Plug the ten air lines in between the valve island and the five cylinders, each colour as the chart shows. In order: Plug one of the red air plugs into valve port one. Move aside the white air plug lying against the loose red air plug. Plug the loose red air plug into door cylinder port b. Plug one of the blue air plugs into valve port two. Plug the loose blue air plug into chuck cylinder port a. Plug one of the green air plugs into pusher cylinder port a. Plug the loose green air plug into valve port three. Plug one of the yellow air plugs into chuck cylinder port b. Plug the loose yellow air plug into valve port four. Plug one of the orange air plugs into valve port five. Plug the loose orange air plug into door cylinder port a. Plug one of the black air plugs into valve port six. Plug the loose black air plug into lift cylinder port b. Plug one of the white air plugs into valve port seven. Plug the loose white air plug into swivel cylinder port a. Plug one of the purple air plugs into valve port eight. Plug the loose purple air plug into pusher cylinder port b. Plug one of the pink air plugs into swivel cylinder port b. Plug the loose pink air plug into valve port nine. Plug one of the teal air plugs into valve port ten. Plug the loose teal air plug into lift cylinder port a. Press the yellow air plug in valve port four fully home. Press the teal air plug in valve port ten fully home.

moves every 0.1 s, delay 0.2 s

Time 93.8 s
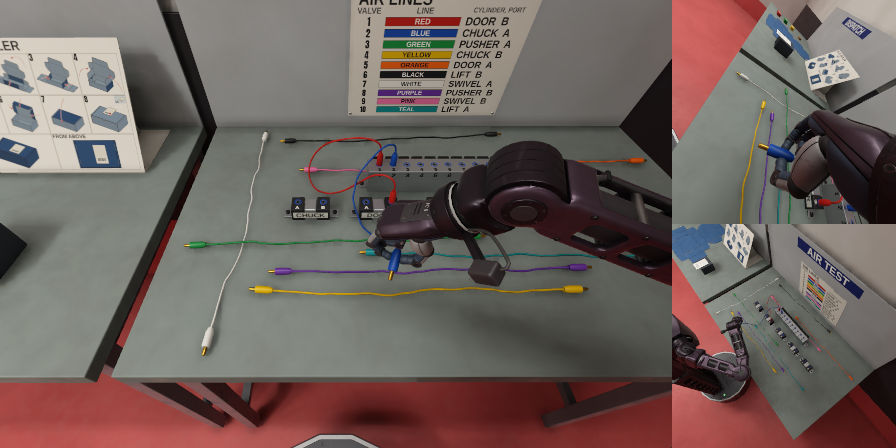C550 R520593314504599510409499541004t514526590i515548591m506538553r492536547l482535543e601567279 E500550

R542489523514509490500
R551496523513511490500
R550499521512511491500t501506497i502493496
R544500518511510492500t500505498i501494497
R533500513508507493500t500507497i501492496
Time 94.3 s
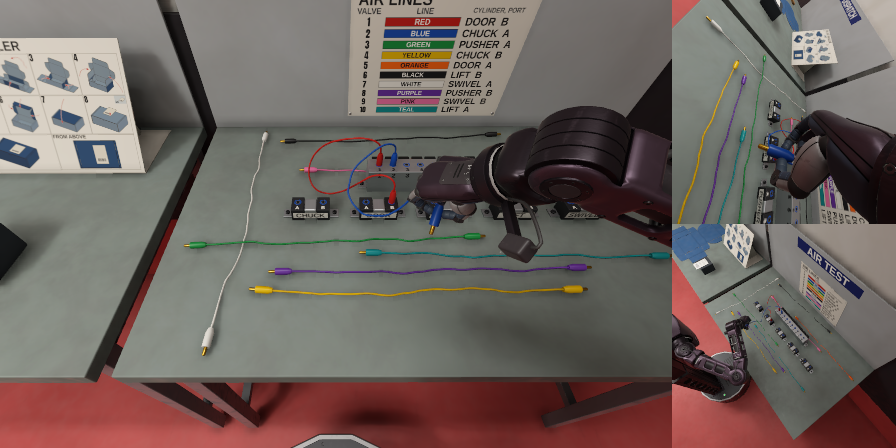C550 R538587325521593530415502553004t513526590i515548591m506538553r492536547l482535543e606560273 E500550

R518500507505504496500t501508496i501491495
R506500503t501505498i501494497
hold
hold
hold
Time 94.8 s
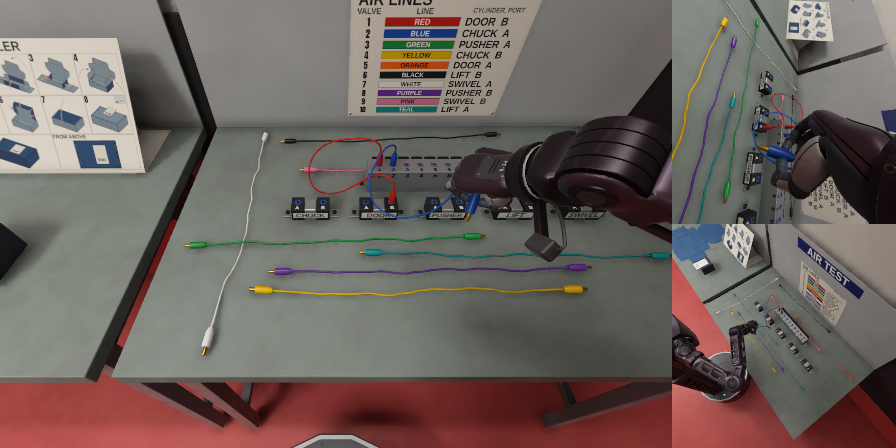C550 R550587330530588537420502560004t513526590i515548591m506538553r492536547l482535543e610560265 E500550

hold
hold
hold
B500502506
B501507517
B502512532
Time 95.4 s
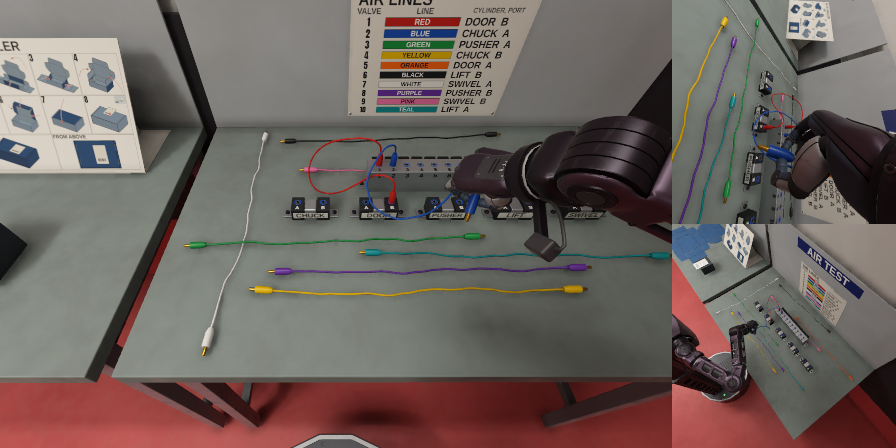C550 R550587330530588537420502560004t513526590i515548592m506538553r492536547l482535543e609560265 E500550

B503518546
B504522558
B504526567
B504528572
B504529575
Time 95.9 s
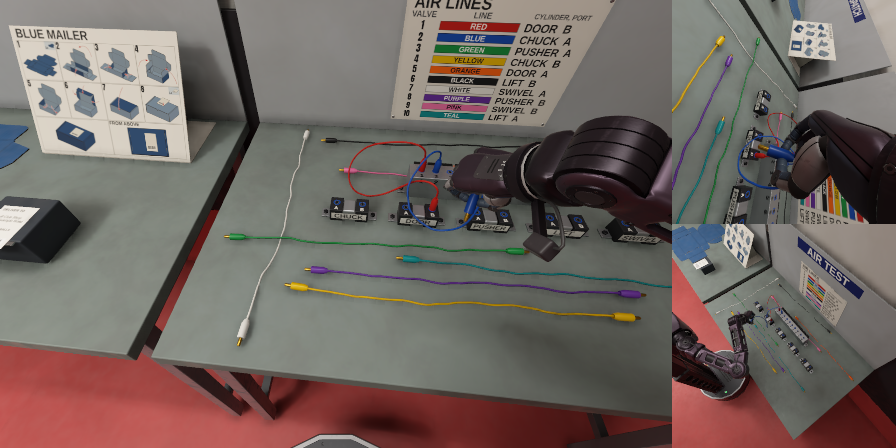C550 R550587330530588537420502560004t513526590i515548592m506538553r492536547l482535543e607560268 E500550

B504528574
B504527571
B504525565
B503521555
B502516543
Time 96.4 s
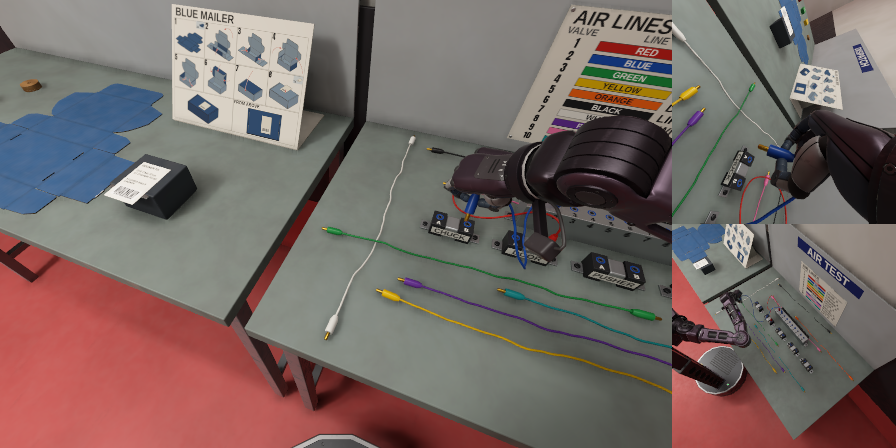C550 R550587330530588536420502560004t513526590i515548592m506538553r492536547l482535543e608560267 E500550

B502511529
B501505514
hold
hold
hold
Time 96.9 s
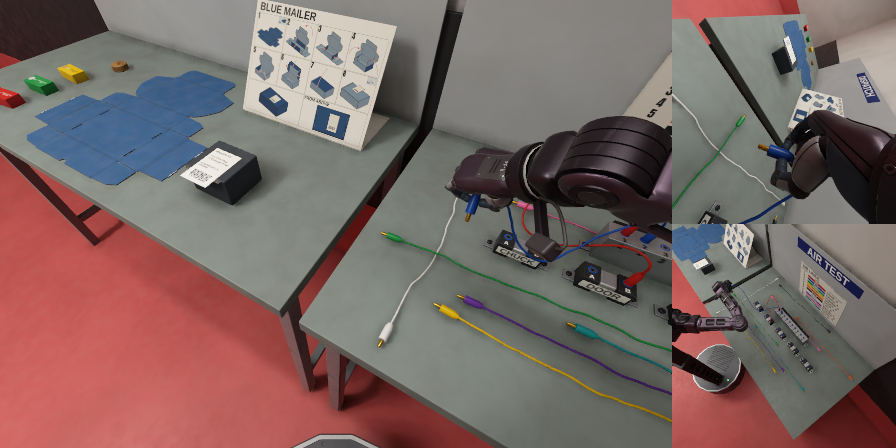C550 R551587330530588536420503560004t513526590i515548592m506538553r492536547l482535543e611560264 E500550

Rt499505497
hold
hold
hold
hold
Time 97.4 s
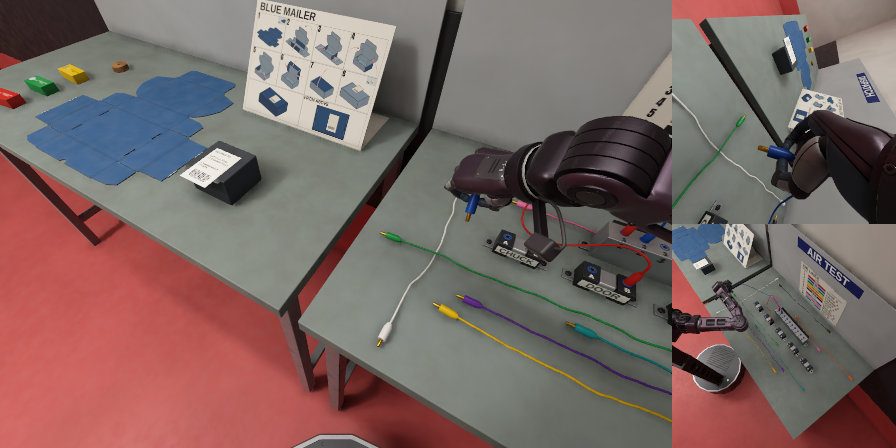C550 R550587330530588537420502560004t512527590i515548592m506538553r492536547l482535543e610560265 E500550

hold
hold
hold
hold
hold
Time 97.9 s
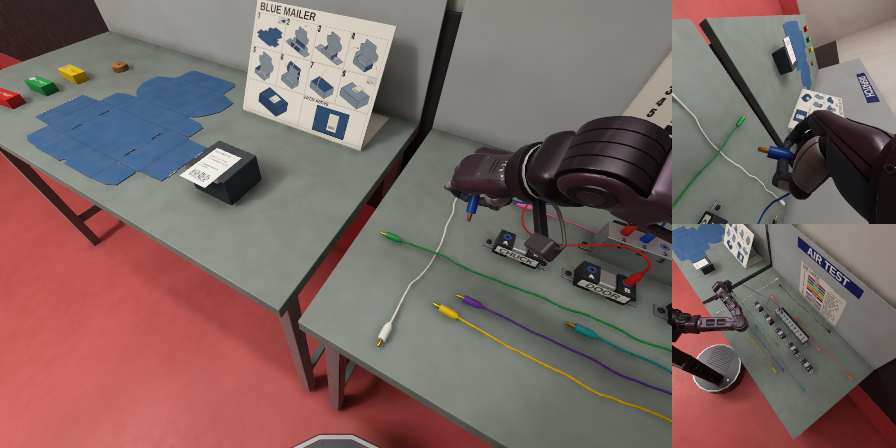C550 R550587330530588537420502560004t512527589i515548592m506538553r492536547l482535543e610560265 E500550

R510500504502502498500
R523500508505505496500
R537500512508508494500
R544500515510509492500
R548500517510510491500
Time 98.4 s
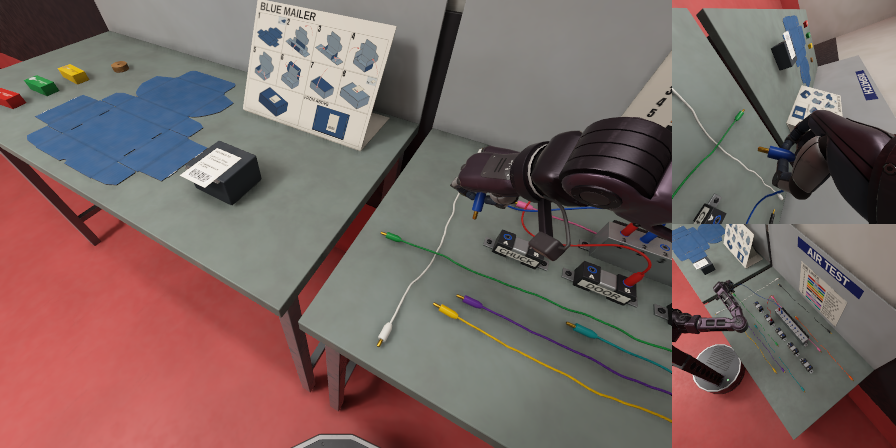C550 R556587332535585539423502564004t512527589i515548592m506538553r492536547l482535543e612559260 E500550

R547503517511510491500
R543510516512509490500t502506497i502492495
R537518515512507489500t502507497i502491494
R527527513512505488500t502509496i502489493
R516534510511503488500t502510495
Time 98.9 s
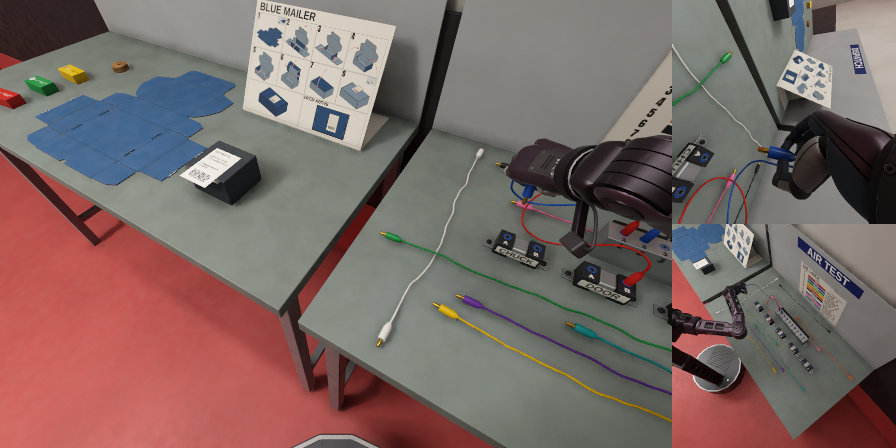C550 R580589341553571546434500575003t512527589i516547591m506538553r492536547l482535543e614560252 E500550

R506539507510501488500t503512495i502488493
R501540505509500488500t503512494
R499540504509500489500
R497537503508500490500t503511495
R497530503506499492500t502507497i501492496
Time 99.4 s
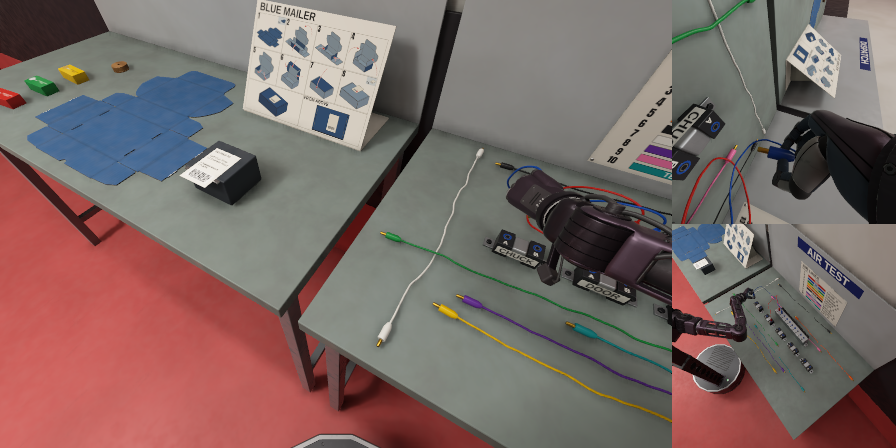C550 R587606346567550554437500578003t512527589i516547591m506538553r492536547l482535543e613568254 E500550

R498520502504499494500t502505498i501494497e496511505
R499510501e498503504
R499503500
hold
hold
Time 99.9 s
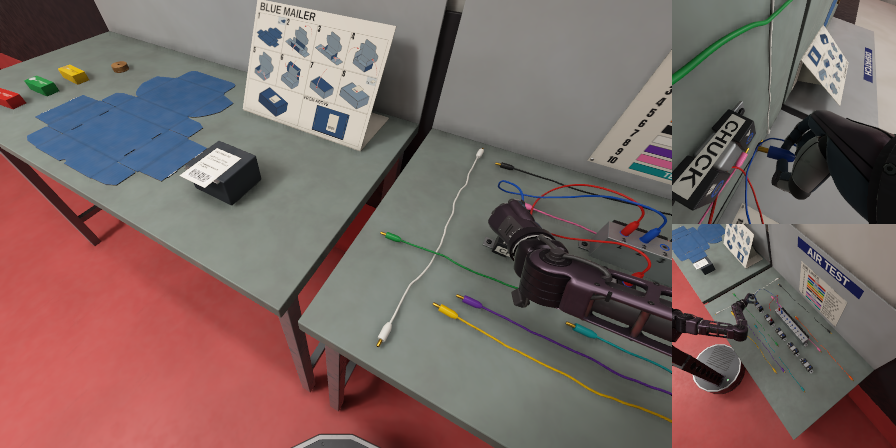C550 R587617347571539558437500577004t512527590i515547591m506538553r492536547l482535543e611573257 E500550

hold
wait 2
R499500499502500503500
R499501499504500506500
R499503499506500510500
R499504499506500511500
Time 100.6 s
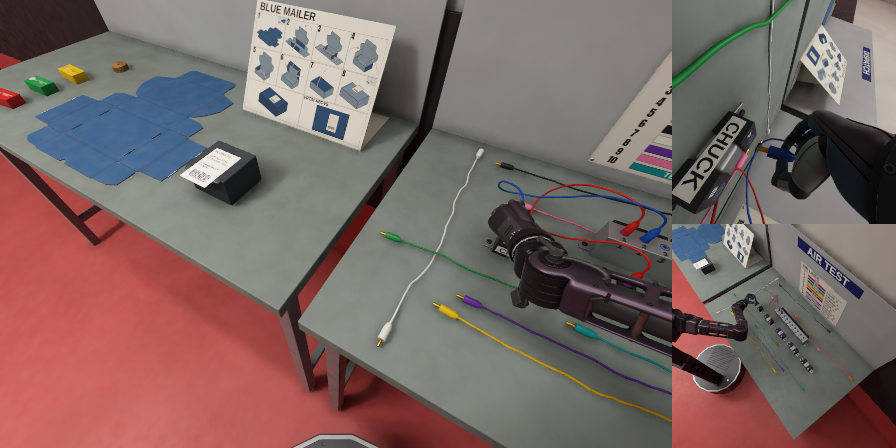C550 R587617347570540559437496577004t512526590i515547591m506538553r492536547l482535543e611573256 E500550

R499505499505500508500
R499505499
R499505500
R499505500
R499505500
